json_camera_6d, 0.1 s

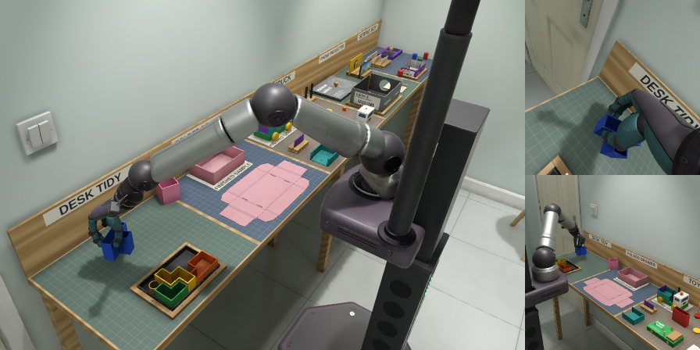R -406 174 1122, -6 88 46, -97 -15 17, 24, tips 15 24 124, 24 62 126, 6 64 125, -9 40 58, -21 40 53. Base. Camera 916, 4 -81 -58
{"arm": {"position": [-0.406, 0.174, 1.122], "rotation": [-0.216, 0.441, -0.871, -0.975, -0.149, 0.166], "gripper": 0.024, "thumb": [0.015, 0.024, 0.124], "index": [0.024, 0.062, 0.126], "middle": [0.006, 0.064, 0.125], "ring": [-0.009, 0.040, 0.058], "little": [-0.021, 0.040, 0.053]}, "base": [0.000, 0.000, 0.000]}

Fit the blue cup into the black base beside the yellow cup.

{"arm": {"position": [-0.377, 0.159, 1.117], "rotation": [-0.608, 0.317, -0.728, -0.784, -0.386, 0.486], "gripper": 0.009, "thumb": [0.016, 0.035, 0.122], "index": [0.023, 0.056, 0.124], "middle": [0.006, 0.060, 0.124], "ring": [-0.010, 0.040, 0.058], "little": [-0.021, 0.040, 0.052]}, "base": [0.000, 0.000, 0.000]}
